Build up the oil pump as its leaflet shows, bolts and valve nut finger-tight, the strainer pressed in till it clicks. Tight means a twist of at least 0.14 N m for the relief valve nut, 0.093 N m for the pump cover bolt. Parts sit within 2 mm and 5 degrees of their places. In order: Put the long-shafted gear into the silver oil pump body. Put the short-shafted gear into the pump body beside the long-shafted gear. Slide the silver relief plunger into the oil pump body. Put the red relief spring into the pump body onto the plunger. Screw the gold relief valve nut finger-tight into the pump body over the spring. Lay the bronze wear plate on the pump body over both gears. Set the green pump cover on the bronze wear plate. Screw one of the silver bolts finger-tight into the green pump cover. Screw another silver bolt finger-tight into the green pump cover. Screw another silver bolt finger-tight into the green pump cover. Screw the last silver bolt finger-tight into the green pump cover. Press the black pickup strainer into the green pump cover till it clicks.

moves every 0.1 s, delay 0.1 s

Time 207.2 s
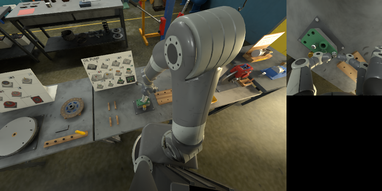C560 R507677348500600500530500595014t500480658i530622660m500517660r470619662e525528292 E508560

R500500500500447500500i500503497r500503497
R500500500500447500500r500503497
R500500500500447500500r500507494
R500500500499450500500
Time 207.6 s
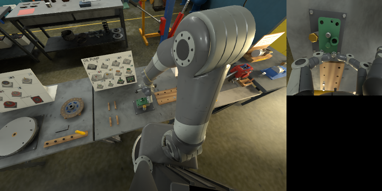C560 R506677348500600501450499586014t500480658i530625656m500517660r470617663e530528294 E508560

R500500500499470500500
R500500500500491500500
hold
hold
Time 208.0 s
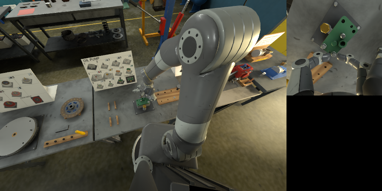C560 R506677348500600500421500562014t500480658i530625656m500517660r470625657e531528295 E508560

R500500500500477500500t500504500m500495500
R500499500500458500500t500505500
R501499500500470500500t500505500m500495500
Rt500504500m500495500
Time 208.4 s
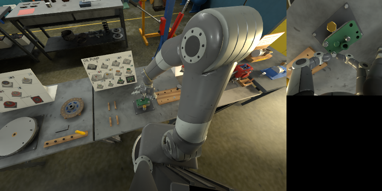C560 R506677348500600500404500528007t500483658i530625656m500513660r470625657e533528295 E508560

Rt500499500m500495500
R499501500500505500500t500501498i500498502m500496497r500499501
R500501500500524500500t500503497i500493506m500493495r500496503
R501500500500544500500t500506496m500491494r500492507
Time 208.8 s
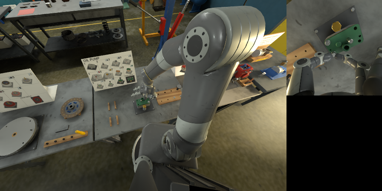C560 R506677348500600500405500533006t500483658i530624657m500512661r470624657e533528295 E508560

R500500500500553500500i500493506r500492507
R500500500500554500500t500507496i500492506m500490494r500492506
R500500499500553500500i500492506r500492506
R500500499500553500500i500492506r500492506
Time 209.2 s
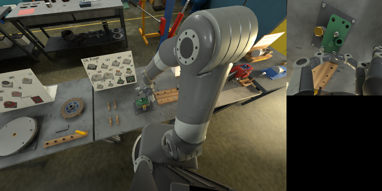C560 R507677348500600500458500591006t500483658i530615665m500512660r470615665e528528294 E508560

R500500499500554500500t500507497i500492505r500492505
R500500499500554500500i500492505
R500500499500553500500i500493504r500497502
R499500500500553500500i500493504m500489494r500495502e486501494
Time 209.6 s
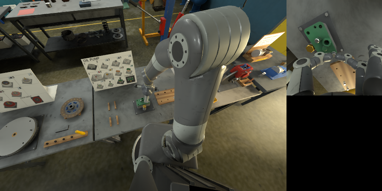C560 R507677348500600500539500592005t500484658i530606671m500512661r470606671e524528292 E508560

R499500500500554500500
R499500500500553499500i500495502r500497502
R499500500500553499500i500496502r500495502
R499500500500554500500
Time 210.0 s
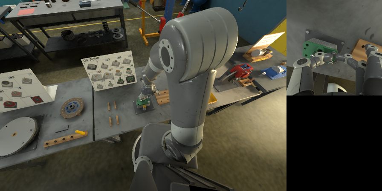C560 R507677348500600500594500533005t500484658i530599675m500513661r470603673e518528290 E508560

R499500500500554500500i500496502r500497501
R499500500500553500500i500497501r500496501
R499500500500553500500
R499500500500553500500
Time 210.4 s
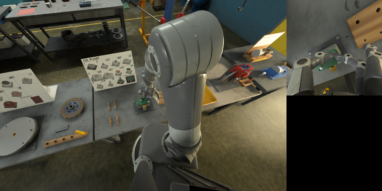C560 R507677347499600500587500452005t500484658i530595676m500513661r470596675e513529288 E508560

R499500500500553499500
R499500500500550499500
R499500500500530500500
R500500500500510500500
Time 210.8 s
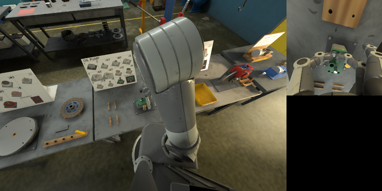C560 R507677347500600500530500405005t500484658i530595676m500513661r470594676e507530285 E508560

hold
hold
R500500500500499500500t500504497m500491495
R500500500500495500500t500501499m500497498
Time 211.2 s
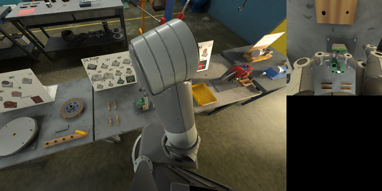C560 R507677347500600500527500404005t500484658i530595676m500513661r470594676e507530285 E508560

R500500500500476500500t500499500m500501500
R500500501500456500500t500498500m500502500
R500500501500447500500t500496500m500504500
R500500501500446500500t500496500m500504500
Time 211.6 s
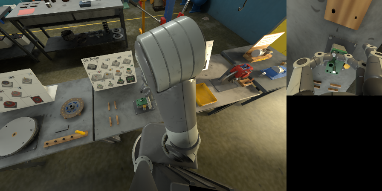C560 R507677347500600500567500426008t500483658i530595676m500514661r470594676e512529287 E508560

R500500500500446500500i500502499m500504500r500502499
R501500500500447500500i500512494r500512494
R501500500500447500500i500519489m500501500r500517491
R500500500499446500500i500520488m500500499r500521488
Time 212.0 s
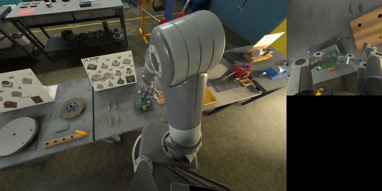C560 R507677348500600501600500500015t500480658i530601673m500518661r470600673e518528289 E508560

R500500500499446500500i500516489m500499499r500515490
R500499500500447500500t500501500i500512491r500512491
R500499500500447501500i500508493r500509493
R500500500500447500500
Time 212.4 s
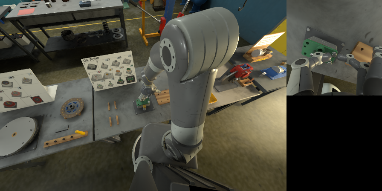C560 R507677348500600500566499575015t500480658i530621660m500518660r470619661e523528291 E508560

R500500500500447500500
R500500500499446500500i500502499
R500500500499446500500
R500500500500447500500
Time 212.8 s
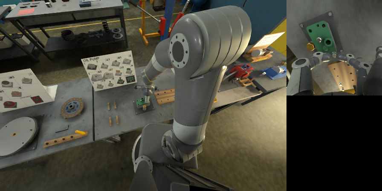C560 R507677348500600500488500599014t500481658i530625657m500518660r470624657e527528293 E508560

R500500500500447500500
R500500499500451500500
R500500500500470500500
hold
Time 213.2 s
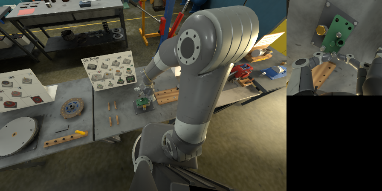C560 R506677348500600500423500564014t500481658i530625657m500518660r470624657e531528294 E508560

hold
hold
R500500500500477500500t500505500m500495500
R500500500500457500500
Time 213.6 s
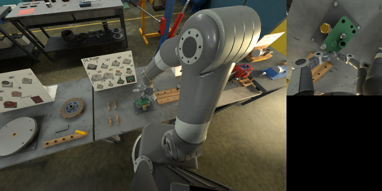C560 R506677348500600500418500558014t500481658i530625657m500518660r470624657e532528295 E508560

R501500500500470500500m500495500
R500500500t500499500m500495500
Rt500500499m500499499
R499500500499505500500t500502498i500498502m500496498r500499501
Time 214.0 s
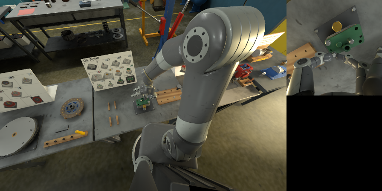C560 R506677348500600501403500525006t500483659i530625657m500513661r470624657e533528295 E508560

R500500500499524500500t500505497i500494505m500494496r500495504
R500500500500544500500t500507496i500493506m500491495r500491507
R500500500501552500500i500492506r500492507
R500500500500554500500t500507496i500492506r500492506
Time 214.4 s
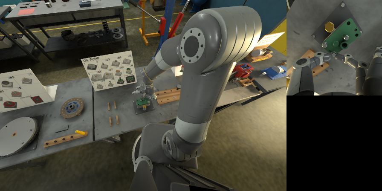C560 R506677348500600500425500566006t500483658i530619662m500512660r470618663e530528295 E508560

R501500500500554500500i500492506m500491495r500492506
R501500500500554500500i500492505r500492505
R501500499500554500500i500492505r500492505
R500500499500553500500i500492505r500492505
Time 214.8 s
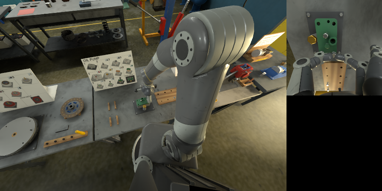C560 R507677348500600500499500600006t500484658i530610669m500512660r470609669e526528293 E508560

R500500499500553500500i500492505r500492505
R500500499500553500500i500492505e486500495
R500500499500553500500
R500500499500553499500
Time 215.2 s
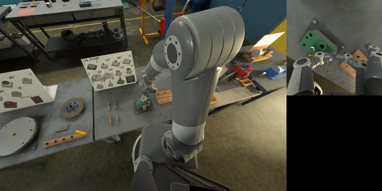C560 R507677348500600500573500568006t500484658i530601674m500513660r470601674e521528291 E508560

R500500499500554499500
R499500499500554500500
R499500499500553500500
R499500499500553500500
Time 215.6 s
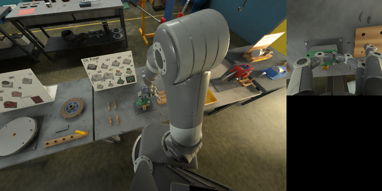C560 R507677348500600500600500491006t500484658i530599675m500513660r470600675e515529289 E508560

R499500499500554500500
R499500499500553500500
R499500500500553499500
R499500500500550499500
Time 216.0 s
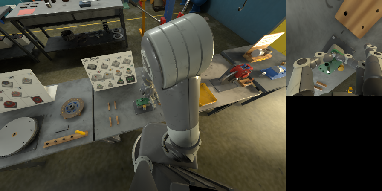C560 R507677347500600500560500420005t500484658i530599675m500513660r470600675e509530287 E508560

R499500500500530500500
R499500500500509500500
hold
R499500500500499500500
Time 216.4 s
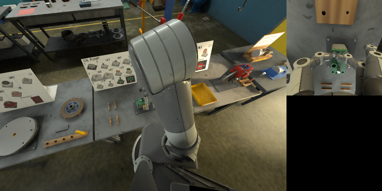C560 R507677347500600500526500404006t500484658i530599675m500513660r470600675e506531286 E508560

Rt500505497m500492496
Rt500502499m500497499
R499500500500495500500t500499500m500501500
R499500500500475500500t500498500m500502500
R500500500500455500500t500496500m500504500
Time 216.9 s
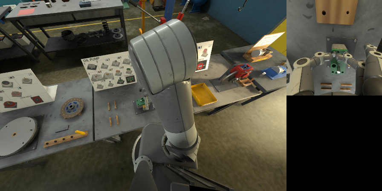C560 R507677347500600500534500406006t500484658i530599675m500513660r470600675e508530286 E508560

R501500501500447500500t500496500m500504500
R501500501500446500500i500505497r500504497
R500499500500446500500t500499500i500514491r500513491
R500499500500446500500i500515490r500515490
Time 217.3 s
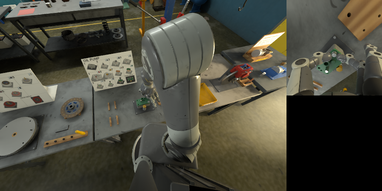C560 R507677348500600500592500460014t500480658i530601674m500517660r470601674e515529289 E508560

R500500500500447501500i500516489r500516489
R500500501500447501500i500514490r500512491
R501500500500447500500i500511492r500510492
R500500500500447500500
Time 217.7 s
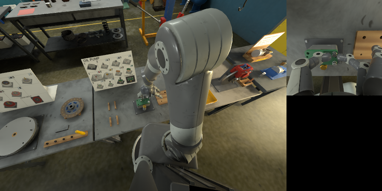C560 R507677348500600500591500541014t500480658i530620661m500517661r470619661e520528291 E508560

R500500500500446500500i500502498r500504497
R500500501500446500500i500501499
R500500500499447500500i500502498
R500499500500447500500i500503497
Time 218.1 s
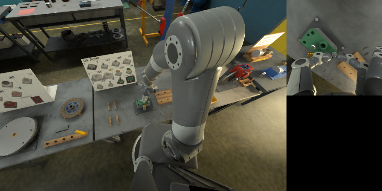C560 R507677348500600500530500595014t500480658i530622659m500517661r470625657e525528293 E508560

R500500500500447500500
R500500499500447500500
R500500500500447500500i500504496
R500500500500450500500i500504496
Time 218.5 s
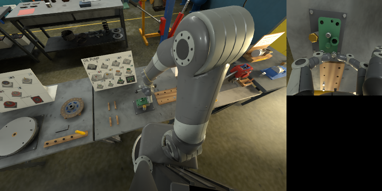C560 R506677348500600500450500586014t500480658i530622660m500517661r470624657e530528294 E508560

R500500500500470500500
R500500500500491500500
Ri500503497
hold
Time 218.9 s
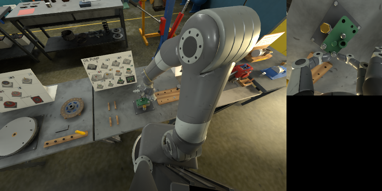C560 R506677348500600500421500562014t500480658i530622660m500517661r470624657e531528295 E508560

R500500500500496500500t500505500m500495500
R500500500500477500500
R500500500500461500500t500505500m500494500
R500500500500472500500t500500499m500494499
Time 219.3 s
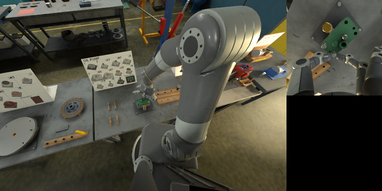C560 R506677348500600500409500541008t500483659i530621660m500514661r470624657e533528296 E508560

R500500500500491500500t500499499m500494499
Rt500501498i500503497m500497498
R500500500500505500500t500504497i500500499m500495496r500497503
R501500500499524500500t500507496i500496503m500492494r500493506
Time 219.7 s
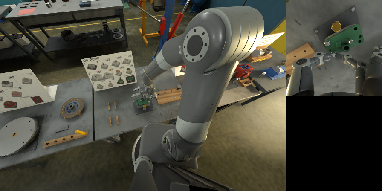C560 R506677348500600500403500526006t500483658i530621661m500511661r470624657e534528296 E508560

R501500500500544500500i500494505m500491494r500493506
R500499500500552500500i500494504m500490494r500492506
R500499499500553500500t500506497i500496503r500492506
R500500499500554500500i500496503r500492506
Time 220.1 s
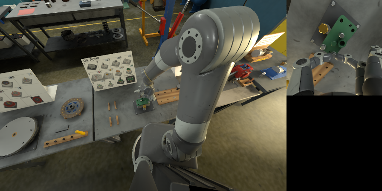C560 R506677348500600500440500580006t500483658i530612668m500512660r470616664e530528295 E508560

R500500499500554500500i500494504r500492505
R500499499500553500500i500497502r500492505
R500500499500553500500
R500500499500554500500i500499500r500493504
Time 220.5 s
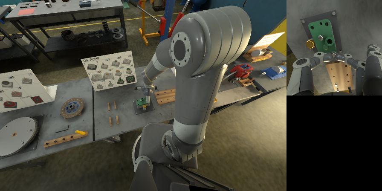C560 R507677348500600500519500598006t500483658i530607671m500512660r470606671e525528293 E508560

R499500499500554500500
R499500499500553500500i500498501r500495503e485501494
R499500499500553500500i500495503r500496502
R499500499500553499500
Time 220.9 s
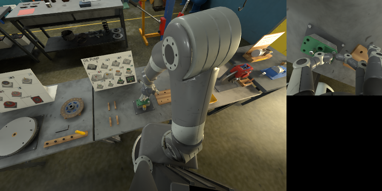C560 R507677348499600500586500552006t500484658i530606671m500512660r470601674e520528291 E508560

R499500500500553499500
R499500500500554500500
R499500500500554500500m500489494r500498500
R499500500500553500500
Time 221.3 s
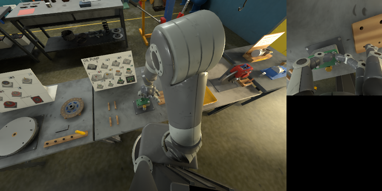C560 R507677347500600500596500471006t500484658i530601674m500512660r470598675e514529289 E508560

R499500500500553500500r500498501
R499500500500553500500
R499500500500550500500
R499500500500530500500
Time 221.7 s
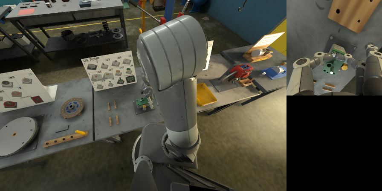C560 R507677347500600500543500410006t500484658i530601674m500512660r470596676e507531286 E508560

R499499501500510500500
hold
hold
R499500501500498499500t500504498m500492495r500499500
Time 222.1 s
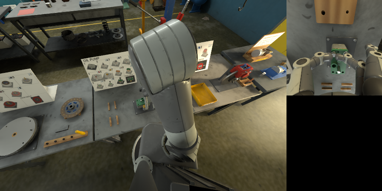C560 R507677347500600500526500403006t500484658i530601674m500512661r470596676e506531286 E508560

R499500501500494500500t500501499m500497498
R499500501500475500500t500499500m500501500r500501500
R500500501500455500500t500497500m500502500r500501500
R500499501500446500500t500496500m500503500
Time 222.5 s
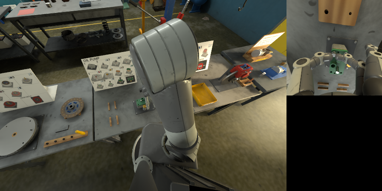C560 R507677347500600500550500413007t500484658i530601674m500514661r470596676e509530287 E508560

R501499500500445500500m500503500
R501500500500446500500
R500500500500447500500i500508495m500502500r500509495
R500500500500447501500i500513491r500516491
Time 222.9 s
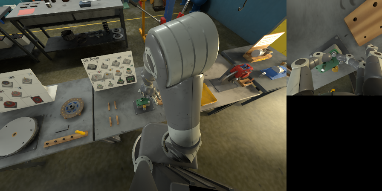C560 R507677348501600500598500480014t500480658i530601674m500517661r470596676e516529289 E508560

R500500500500447501500i500514491r500521487
R500500500500446500500i500514490r500519487
R500500500500446500500i500512491m500500499
R500500500500447500500r500508493
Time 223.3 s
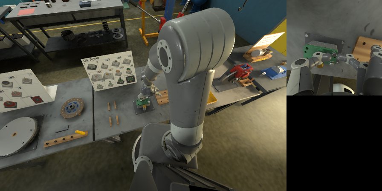C560 R507677348500600500580500560014t500480658i530618663m500517661r470618663e522528291 E508560

R500500500500447500500i500505496
R500499500499447500500r500503497
R500499501499447500500r500505496
R500500501500446500500
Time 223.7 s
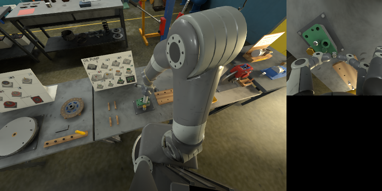C560 R507677348500600500510500599014t500480658i530624658m500517660r470621661e526528293 E508560

R500500500500446500500i500501499r500504496
R500500499500447500500r500501499
R500500499500451500500
R500500500500470500500
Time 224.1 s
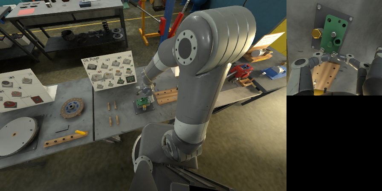C560 R506677348500600500433500575014t500480658i530625657m500517660r470625657e531528295 E508560

hold
R500500500500499500500
hold
hold
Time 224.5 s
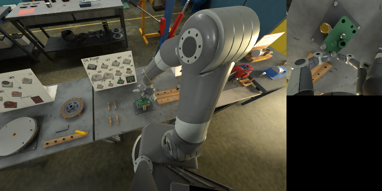C560 R506677348500600500421500561014t500480658i530625657m500517660r470625657e531528295 E508560

R500500500500478500500t500504500m500496500
R500500500500458500500t500505500m500495500
R500500500500470500500
Rt500504500m500495500
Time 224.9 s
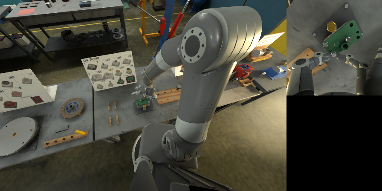C560 R506677348500600500404500528008t500483658i530625657m500514660r470625657e534528296 E508560

Rt500499500m500495500
R500500500500505500500t500500499m500499499
R500501500500524500500t500502498i500497503m500496497r500497503
R501501500499544500500t500505497i500493506m500493495r500493506
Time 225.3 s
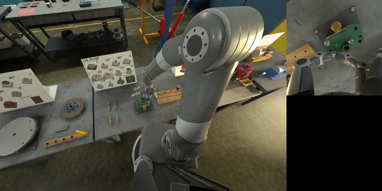C560 R506677348500600500405500532007t500483658i530625657m500512660r470625657e533528296 E508560

R500500500500553500500t500506497i500493506m500491495r500493506
R500500500500554500500i500492506m500490495r500492506
R500500500500554500500i500492506r500492506
R501500500500553500500t500506497i500492506r500492506
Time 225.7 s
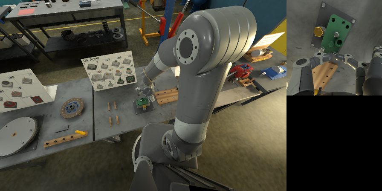C560 R506677348500600500458500591006t500483658i530616664m500512660r470617664e528528295 E508560

R501500499500553500500i500492505r500492505
R500500499500553500500i500492505r500492505
R500500499500554500500i500492505r500492505
R500500499500554500500i500492505r500492505
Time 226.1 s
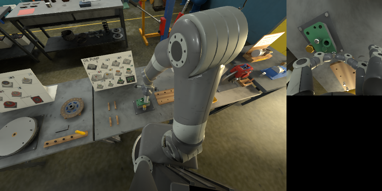C560 R507677348500600500539500592006t500483658i530607670m500512660r470607670e524528293 E508560

R500500499500553500500i500492504r500492504
R500500499500553499500
R499500499500553499500
R499500499500553500500i500496501r500496501e484502493
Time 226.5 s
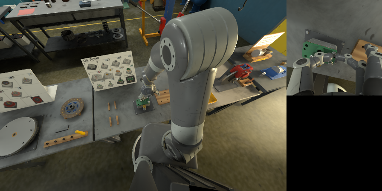C560 R507677348500600500595500533006t500484658i530598675m500512660r470598675e519528291 E508560

R499500499500553500500
R499500499500553500500
R499500499500554500500
R499500499500554499500
